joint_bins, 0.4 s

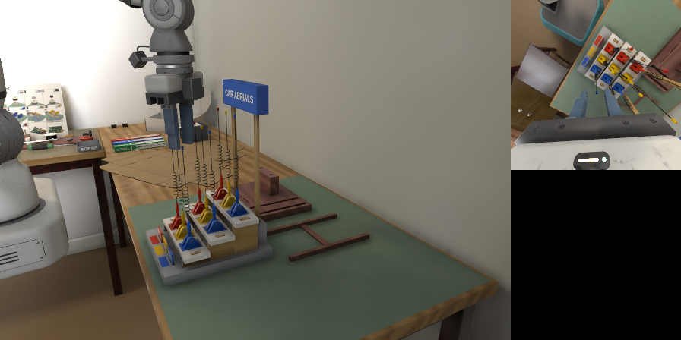R joints 37 5 118 0 56 19, 381 -243 269, 1 0 -100, 83 55 0, 31. Torso joints 479. Base. Camera 159 -866 431, 50 80 -33, 85 -53 -1

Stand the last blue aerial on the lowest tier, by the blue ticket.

138 108 134 128 142 83 92 128 128 128 128
